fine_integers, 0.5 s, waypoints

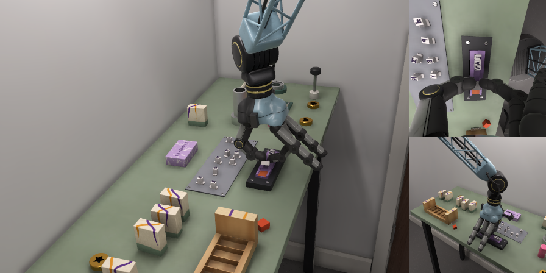R 568 -292 36, -11 3 -99, -96 26 11, 5, tips 0 -16 158, 30 124 157, 0 12 160, -30 124 157. Camera 563 624 606, 15 -87 -48, -99 -13 -7
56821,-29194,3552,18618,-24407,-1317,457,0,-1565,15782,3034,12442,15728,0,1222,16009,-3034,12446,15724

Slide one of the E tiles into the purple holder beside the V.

56404,-30995,3513,18617,-24403,-1293,0,0,-1069,15485,3034,12664,15571,0,444,15606,-3034,12669,15565
